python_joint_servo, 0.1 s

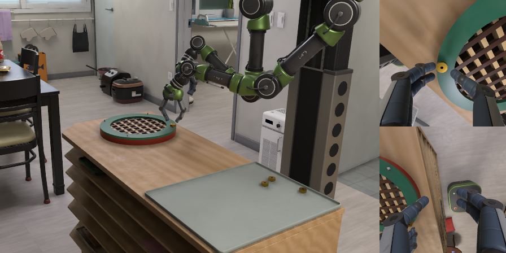R joints 66 -8 135 37 -103 132, 266 -482 980, 1 0 -100, -100 4 -1, 54, tips 0 -36 146, 12 35 146, -12 35 147. L joints -59 34 67 -11 -62 -163, 430 -333 919, 0 0 -100, 72 -70 0, 29, tips 0 24 145, 12 -22 146, -12 -22 146. Torso joints 665. Base. Camera 1500 1253 1527, -56 -76 -32, -81 58 3
right.servo_j([1.158, -0.146, 2.355, 0.640, -1.798, 2.309])
right.gripper.move(0.054)
right.move_thumb(0.000, -0.036, 0.146)
right.move_index(0.012, 0.035, 0.146)
right.move_middle(-0.012, 0.035, 0.147)
left.servo_j([-1.037, 0.591, 1.166, -0.195, -1.079, -2.845])
left.gripper.move(0.029)
left.move_thumb(0.000, 0.024, 0.145)
left.move_index(0.012, -0.022, 0.146)
left.move_middle(-0.012, -0.022, 0.146)
torso.move(0.665)
base.move(0.000, 0.000, 0.000)

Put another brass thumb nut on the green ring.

right.servo_j([1.159, -0.144, 2.352, 0.641, -1.798, 2.308])
right.move_index(0.012, 0.034, 0.147)
left.servo_j([-1.038, 0.593, 1.161, -0.196, -1.078, -2.844])
left.move_index(0.012, -0.023, 0.146)
left.move_middle(-0.012, -0.021, 0.146)
base.move(0.000, -0.002, 0.000)
